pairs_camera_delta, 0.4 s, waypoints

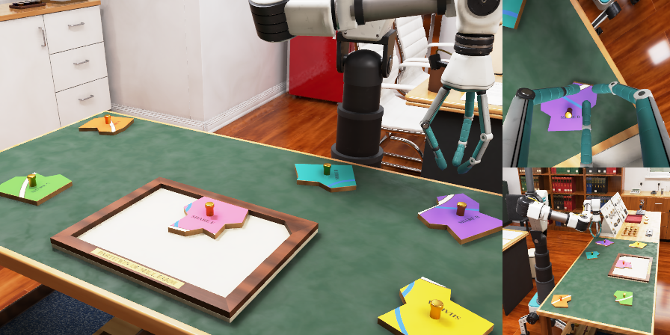R 368 -7 974, 1 91 42, 100 3 -7, 23, tips 0 -18 199, 15 9 199, -15 9 199. Base. Camera 471, 0 -91 -41

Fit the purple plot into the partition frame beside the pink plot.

position x=-2 y=-3 z=+1 grip=+1 thumb thumb_x=+0 thumb_y=+1 thumb_z=+0 index index_x=+0 index_y=+0 index_z=+0 middle middle_x=+0 middle_y=+0 middle_z=+0 | base forward=+8 left=+8 turn_left=-0.7
